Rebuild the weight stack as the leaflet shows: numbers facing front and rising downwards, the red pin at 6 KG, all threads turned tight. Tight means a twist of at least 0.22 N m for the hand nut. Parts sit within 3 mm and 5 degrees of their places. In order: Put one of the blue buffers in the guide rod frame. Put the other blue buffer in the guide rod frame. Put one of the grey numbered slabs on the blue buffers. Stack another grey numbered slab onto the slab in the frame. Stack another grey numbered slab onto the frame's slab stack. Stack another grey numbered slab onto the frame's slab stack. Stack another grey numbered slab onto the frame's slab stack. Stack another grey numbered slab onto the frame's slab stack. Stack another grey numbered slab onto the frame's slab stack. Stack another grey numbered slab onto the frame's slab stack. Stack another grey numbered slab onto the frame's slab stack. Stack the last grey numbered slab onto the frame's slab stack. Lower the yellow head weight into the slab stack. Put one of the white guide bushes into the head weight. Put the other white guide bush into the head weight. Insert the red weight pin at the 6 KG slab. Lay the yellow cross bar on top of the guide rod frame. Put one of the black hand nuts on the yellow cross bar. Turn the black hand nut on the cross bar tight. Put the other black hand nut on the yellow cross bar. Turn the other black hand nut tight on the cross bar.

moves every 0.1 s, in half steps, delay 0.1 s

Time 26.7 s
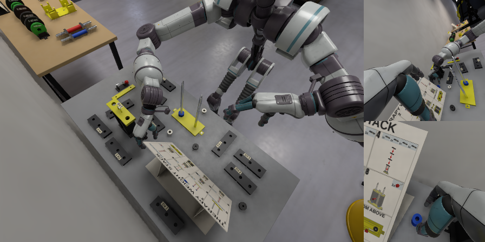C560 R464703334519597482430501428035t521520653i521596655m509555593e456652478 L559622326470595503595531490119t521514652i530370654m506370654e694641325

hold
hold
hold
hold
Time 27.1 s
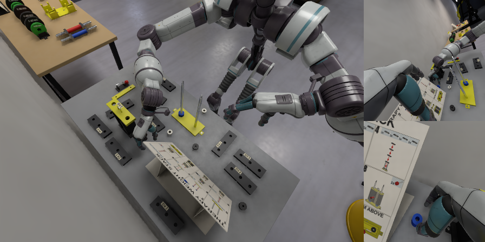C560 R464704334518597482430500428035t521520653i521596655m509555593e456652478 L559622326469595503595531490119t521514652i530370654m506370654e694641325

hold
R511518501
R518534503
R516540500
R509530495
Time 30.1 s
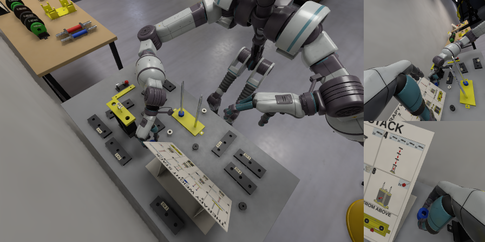C560 R467702333518597482430500428015t521532653i524580655m509554584e457653478 L560622326469595503595531490119t521514652i530370654m506370654e694641325

Rm500500496
R501496502
R503476512m500501498
R508454527e486476523
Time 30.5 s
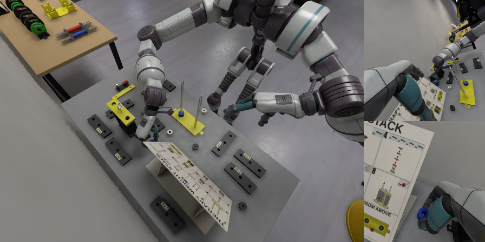C560 R468702334518597482430500428015t521532653i524580655m509554579e457653478 L559622326469595503595531490119t521514652i530370654m506370654e694641325

R518440555e480468547
R528438584e478470571
R529440602e480472585
R527448611e483474596
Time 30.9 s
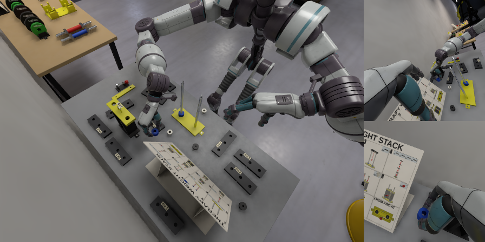C560 R472689347518597481430499429016t521532653i524580655m509555579e453647487 L559622326469595504595531490119t521514652i530370654m506370654e694641325

R522456614e489472601
R517464618e493468608
R511470621
R504476624
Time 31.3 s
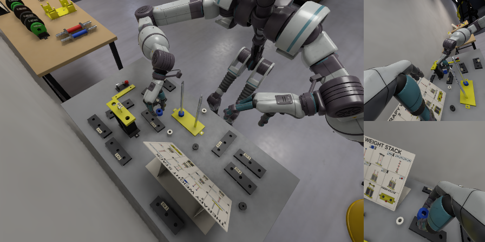C560 R476680372517597481430498429016t521532653i524580655m509555579e450642509 L559622326469595504595531490119t521514652i530370654m506370654e694641325

R496482626
R488488626
R479494624e533444640
R470500623e544436641
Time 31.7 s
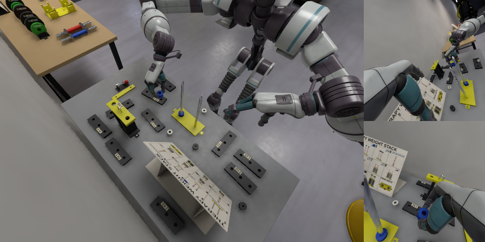C560 R474676399517597481430498429016t521532653i524580655m509555579e454634537 L559622326469595504594531490119t521514652i530370654m506370654e694641325

R461508621
R456514618
R447520615
R441524608
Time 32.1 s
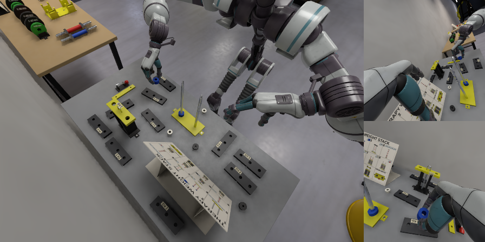C560 R466678424518597481430499428016t521532653i524580655m509555579e465621566 L560622326469595504594531490119t521514652i530370654m506370654e694641325

R434532604
R428538597t502512497
R425544590
R422550584
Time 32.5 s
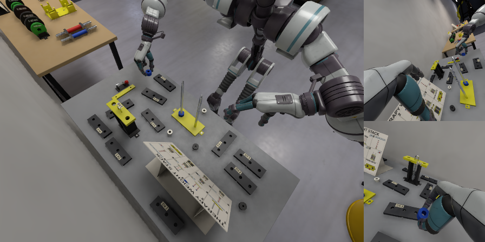C560 R451685446518597482430499428016t522532653i524580655m509555579e478608585 L560622326469595504595531490119t521514652i530370654m506370654e694641325

R421560574e520486519
R424564563e509502510
R443562543e498506499
R464558527502500499500e489510491
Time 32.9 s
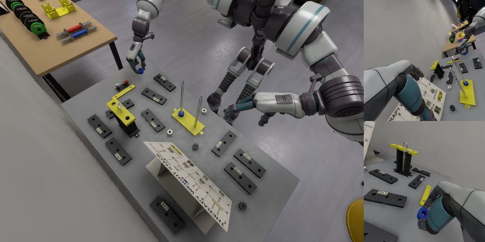C560 R435698461518597481430500428016t522532653i524580655m509555579e483604589 L560622326469595503595531490119t521514652i530370654m506370654e694641325

R485554513
R497546503
R502538499
R499530498
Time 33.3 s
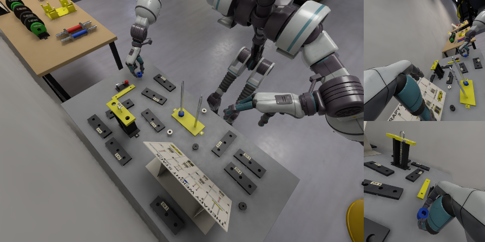C560 R432709463519597482430501428016t522532653i524580655m509555579e481606587 L559622326469595503595531490119t521514652i530370654m506370654e694641326

R500524500
R501518502
R500510500
hold
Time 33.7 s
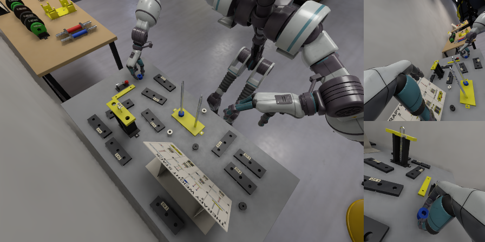C560 R432714463519597482430500428016t522532653i524580655m509555579e479608586 L559622326469595503595531490119t521514652i530370654m506370654e694641326

hold
Rt502509498i501491498
Rt500503499i500497499
Rt500499500i500501500
hold
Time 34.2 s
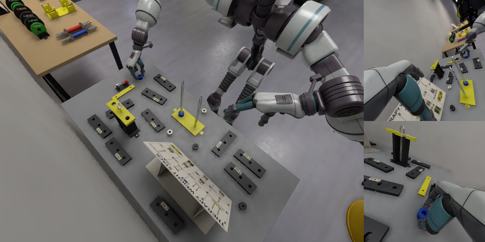C560 R432714463519597482430500428017t522531653i523581655m509555579e479609586 L560622326469595503595531490119t521514652i530370654m506370654e694641326

Rt500499500i500501500
Ri500501500
Rt500497500i500503500
Rt500493500i499508500m500499504
Rt500491500i499510500m500499508
Rt499490500i498510500m500498509
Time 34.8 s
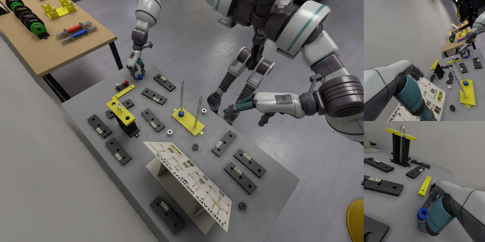C560 R432714463519597482430500428025t522526653i523588655m509555581e479609586 L559622326469595503595531490119t521514652i530370654m506370654e694641326

Rt500494500m500500508
Rt500498500m500501506
Rt500501500
Ri500501500m500500502
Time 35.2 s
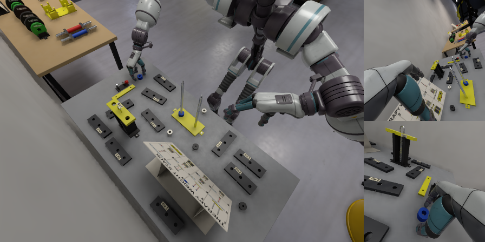C560 R432714463519597482430500428036t521519653i521595655m509554591e479609586 L559622326469595503595531490119t521514652i530370654m506370654e694641326

R500494500
R500472500
R500450500
R500446500500498500500
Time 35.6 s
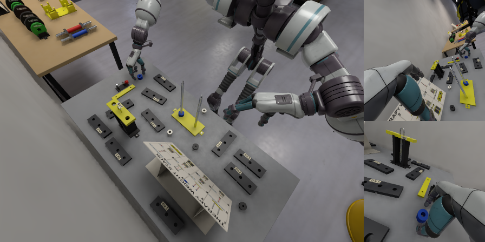C560 R432710463519597482430500428035t521520653i521596655m509554592e480608586 L559622326469595503595531490119t521514652i530370654m506370654e694641326

R500456500500494500500
R500472500499482498500
R500486500499470496500
R499494498496460495500
